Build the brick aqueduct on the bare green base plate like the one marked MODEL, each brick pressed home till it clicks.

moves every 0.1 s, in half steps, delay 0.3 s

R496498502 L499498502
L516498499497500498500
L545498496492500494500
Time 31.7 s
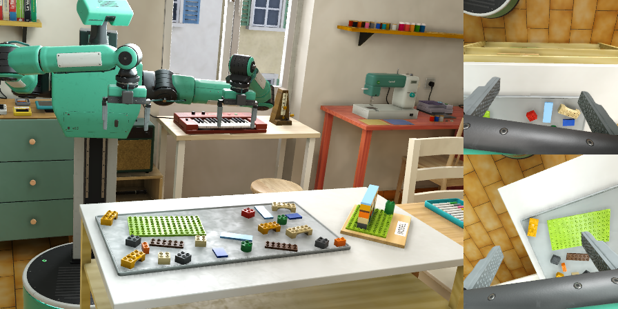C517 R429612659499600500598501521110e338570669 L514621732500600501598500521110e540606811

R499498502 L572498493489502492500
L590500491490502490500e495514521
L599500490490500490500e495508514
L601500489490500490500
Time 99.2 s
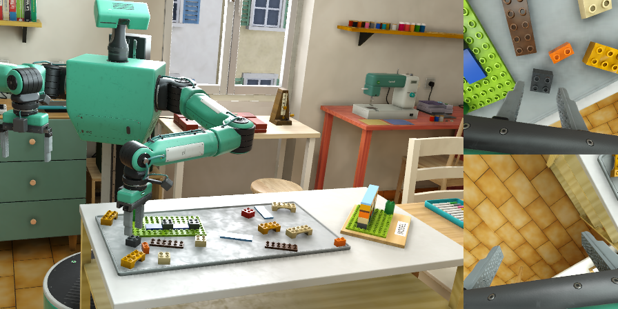C517 R367630624500600500600500491110e293582681 L447673607501600500464500407046e514612671

hold
hold
L499498502500500500460
L499498502500500500460
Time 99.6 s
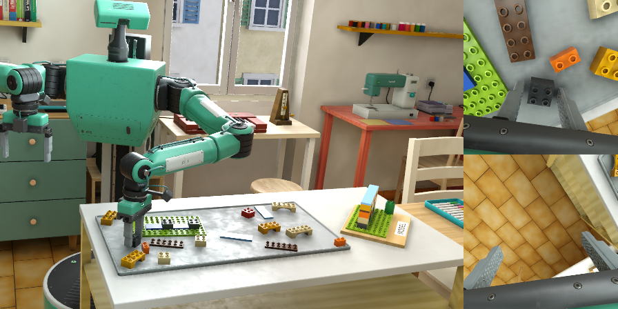C517 R367630624500600500600500491110e293582681 L447678607501600500464500407046e514614671

L499498502500500500466
hold
hold
hold
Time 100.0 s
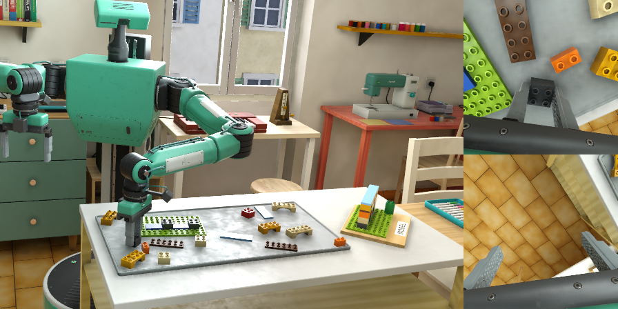C517 R367630624500600500600500491110e293582681 L447678607501600500464500407031e514614671

L499486502
L499472504500498500500
L498458520500484500500
L498452540500468500500
L499460556500460500500e527480514
L499472566500460500500e530488519
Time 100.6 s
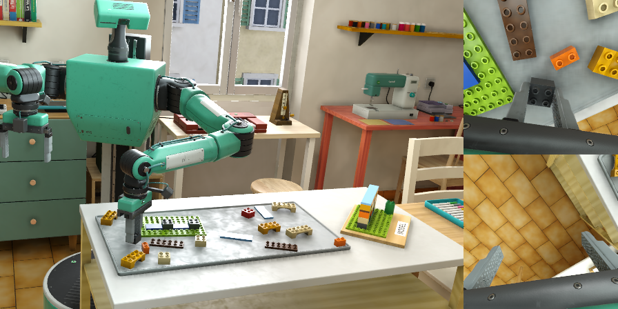C517 R367630624500600500600500491110e293582681 L446674608501600500468500405031e515613671

L498486570502460501500e531500522
L497496569502460501500e526502519
L498514560503460500500e518512516
L498524543501462498500e512516511
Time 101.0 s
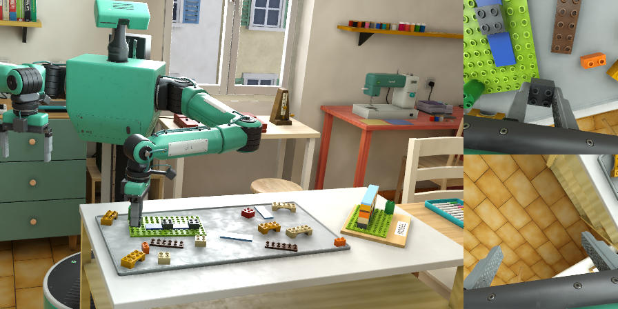C517 R367630624500600500600500491110e293582681 L446668619501600499493499400031e520610675

L498528523500476500500
L499526509
L499512502
L499502502500500500500
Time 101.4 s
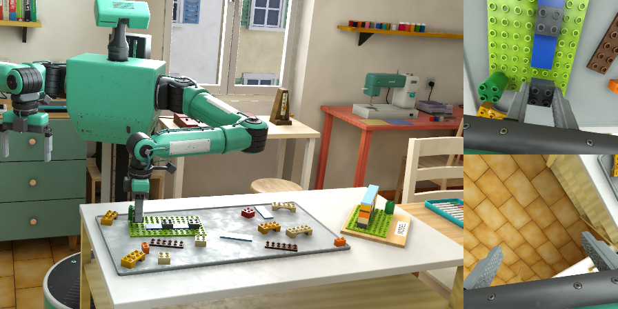C517 R367630624500600500600500491110e293582681 L446672630501600500522500402031e526612679

hold
hold
L506502502
L510506503
L510508503
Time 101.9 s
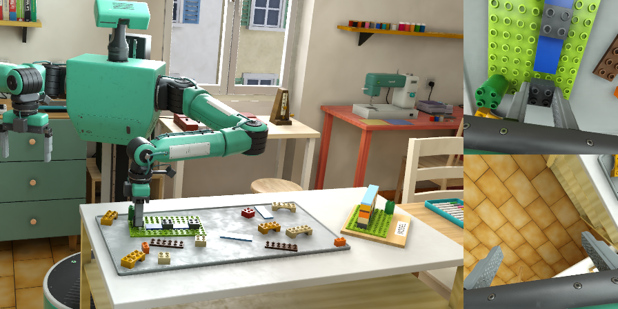C517 R367630624500600500600500491110e293582681 L446674630500600500522500403031e526613679

L505506504
L500504503
L499502502
hold
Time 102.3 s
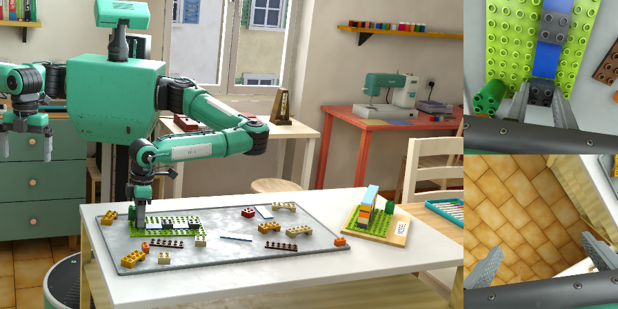C517 R367630624500600500600500491110e293582681 L448675631500600500522500403031e527614680

L499500502498500499500
hold
hold
L499508502
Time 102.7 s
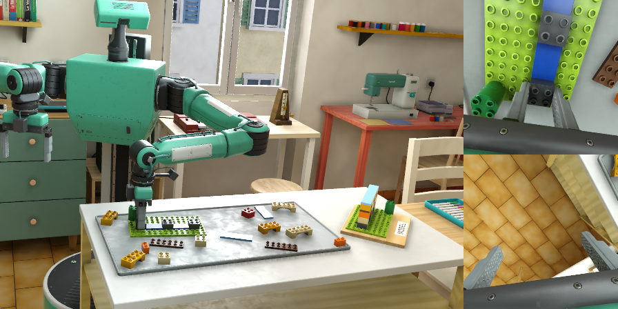C517 R367630624500600500600500491110e293582681 L448676631501600500522500402031e527614680

L499516502
L499518502
L499518502
hold
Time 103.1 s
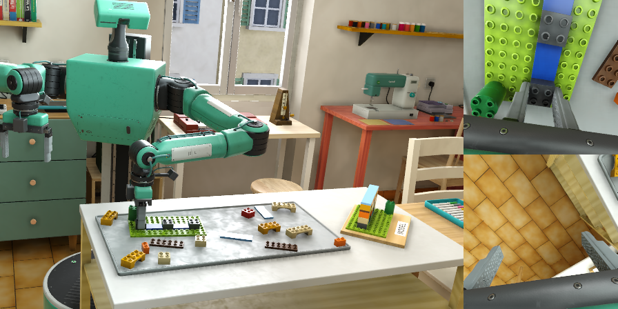C517 R367630624500600500600500491110e293582681 L448676631501600500522499403031e527614680

hold
L499510502
L499502502500500500515
L499500502
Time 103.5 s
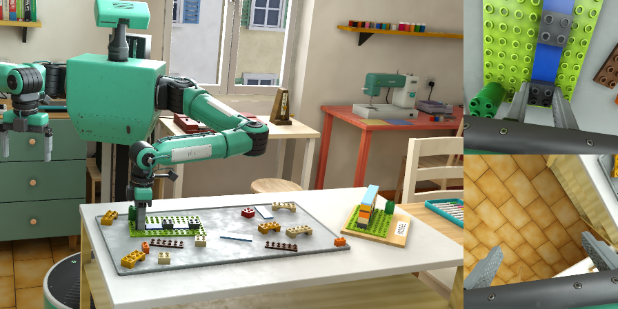C517 R367630624500600500600500491110e293582681 L448677631501600499522499403031e527615680

hold
hold
L499494504500500500500
L498476503
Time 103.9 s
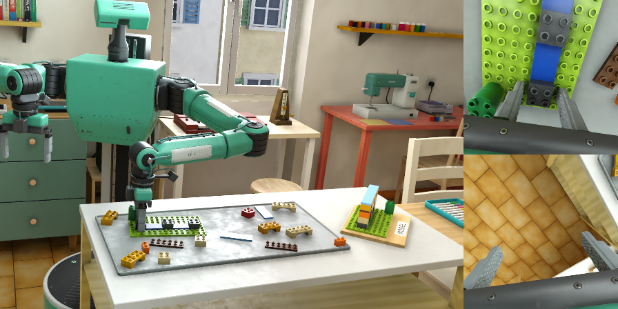C517 R367630624500600500600500491110e293582681 L448677630501600500522499402046e527615680

L502456497
L515446472500502500500
L531452441500504500500
L540468418500504500500e483478483
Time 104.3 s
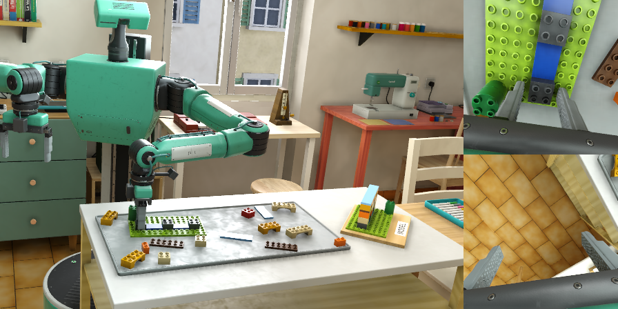C517 R367630624500600500600500491110e293582681 L448673630501600500522500402046e527613680

L547488408500504500500
L549500405500506500500
L551504406
L550510407498504499500
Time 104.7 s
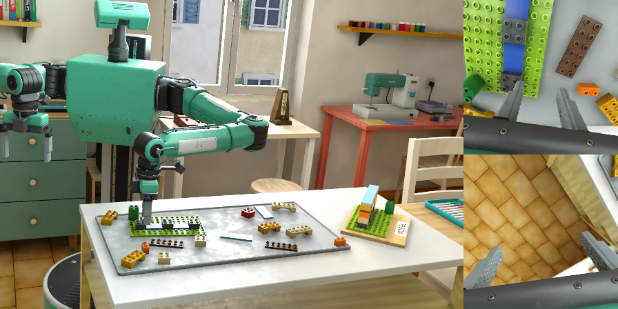C517 R367630624500600500600500491110e293583681 L456666615501600500519500402046e525609677

L547512408498506499500
L540514420498506499500
L532510439497504500500e457502474
L519506467e471498482
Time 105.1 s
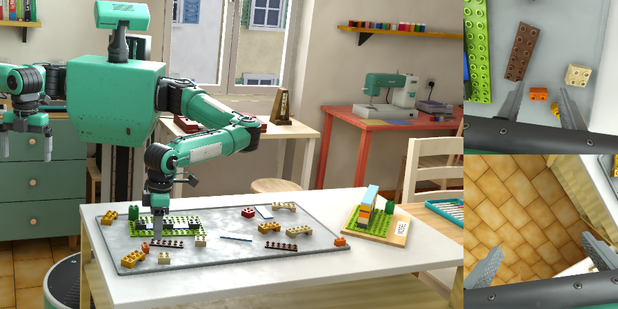C517 R367630624500600500600500491110e293583681 L466668594500600501515501401046e517610672

hold
hold
hold
L499518502
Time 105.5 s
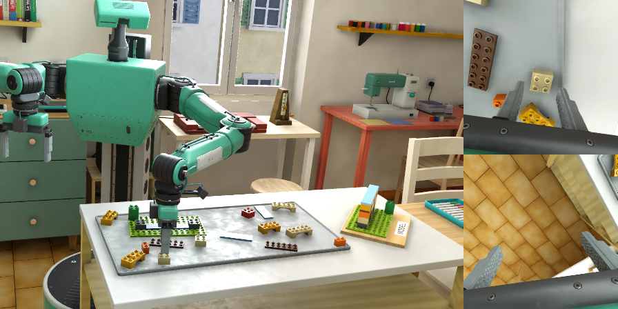C517 R367630624500600500600500491110e293582681 L470670586500600500514500401046e512610669

L499538502
L499542502
L499528502
L499512504
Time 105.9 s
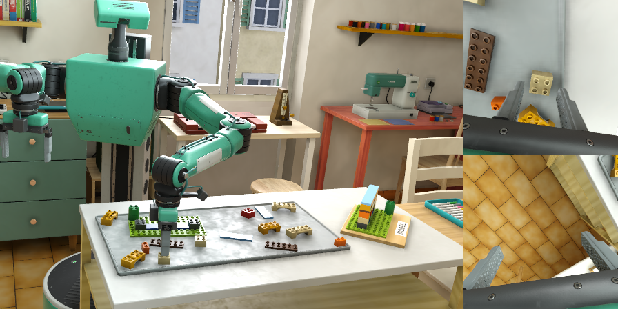C517 R367630624500600500600500491110e293582681 L470674586500600500514500401046e512612669

hold
L499498502
L499498502501500498460
L499498502501500498460
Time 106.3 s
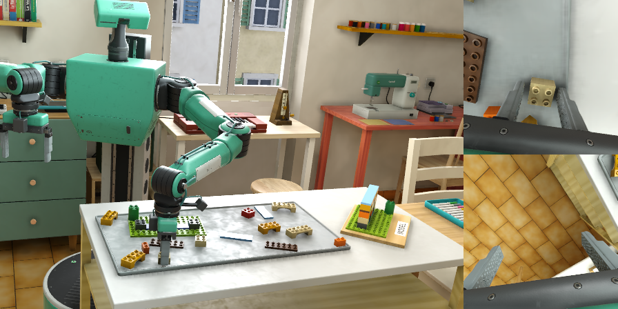C517 R367630624500600500600500491110e293582681 L470678586500600500514500401046e512614670

L499496502500500500461
hold
hold
hold
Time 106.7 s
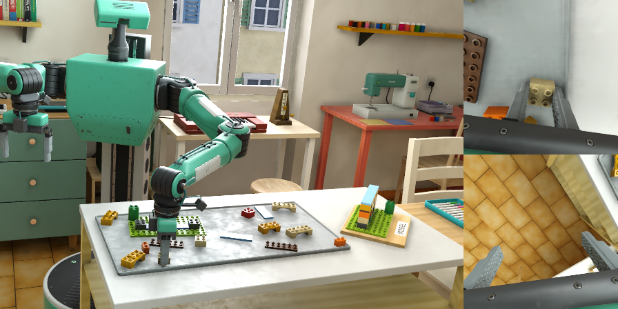C517 R367630624500600500600500491110e293582681 L470678586501600500514500401031e511614669

L499486502
L496472505
L489446522500498500500
L480430542500496500500
L470432562500496500500e531472515
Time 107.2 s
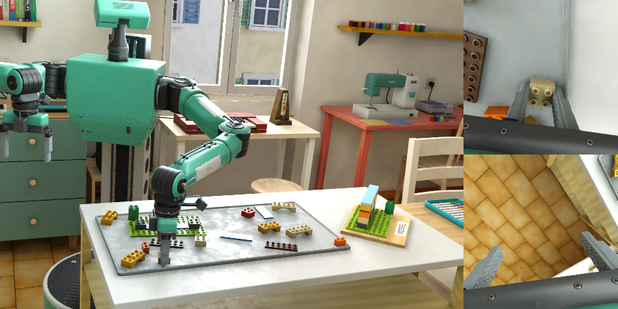C517 R367630624500600500600500491110e293582681 L470677585500600500514500401031e512613669

L459446577500496500500e533478519
L456462584e532484521
L455472586502496501500
L456482589
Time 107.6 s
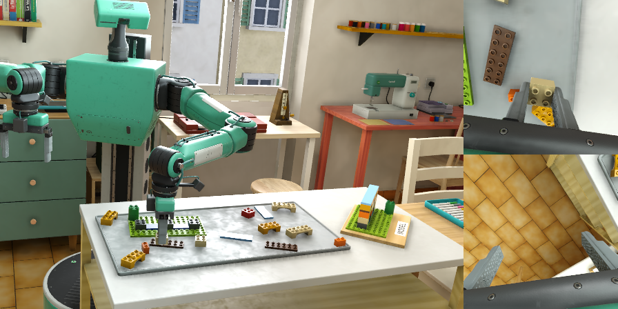C517 R367630624500600500600500491110e293582681 L466664595501600500516499401031e519607673

L453488589502496501500
L453500592503496500500
L454514588503496500500
L464534570500496500500
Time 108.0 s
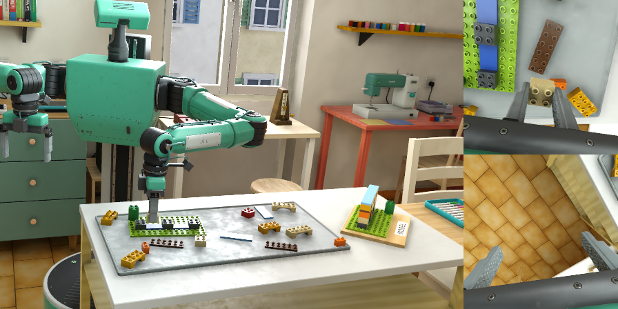C517 R367630624500600500600500491110e293582681 L457659613501600499518499402031e525606678

L475546548500496500500
L487542525e496516499
L495530511e497506498
L499512502e497504498
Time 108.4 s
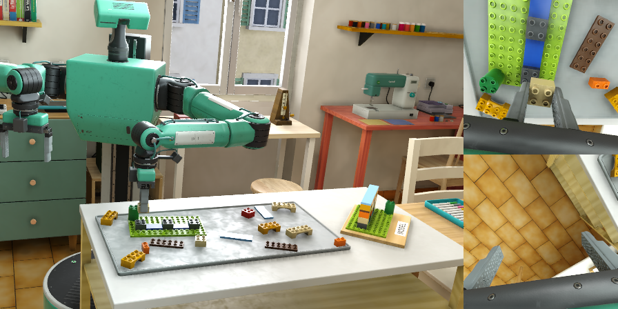C517 R367630624500600500600500491110e293582681 L449663629501600499521499402031e527610679

hold
hold
hold
L499504502
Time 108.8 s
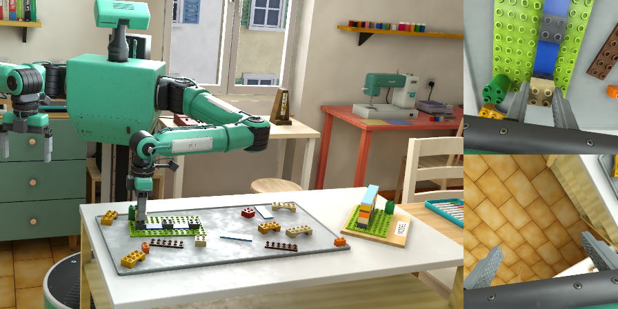C517 R367630624500600500600500491110e293582681 L448669631501600500522500402031e527611680

L499508502
L499508502
L499506502
L499504502
